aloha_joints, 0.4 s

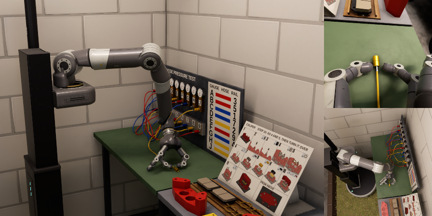R joints 35 80 27 97 107 -84 94, 477 -278 15, -21 -68 -70, -98 18 12, 22, tips 0 -24 158, 30 121 160, 0 21 161, -30 122 159. Torso joints 987. Base. Camera -509 -1946 830, 47 85 -26, 88 -48 -1
[0.605, 1.392, 0.470, 1.689, 1.864, -1.467, 1.639, 0.15, 0.000, -0.024, 0.158, 0.030, 0.121, 0.160, 0.000, 0.021, 0.161, -0.030, 0.122, 0.159, 0.987, 0.000, 0.000, 0.000]

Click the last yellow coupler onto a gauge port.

[0.619, 1.406, 0.480, 1.683, 1.846, -1.476, 1.642, 0.06, 0.000, -0.019, 0.158, 0.030, 0.125, 0.156, 0.000, 0.012, 0.161, -0.030, 0.125, 0.157, 0.987, 0.000, 0.000, 0.000]
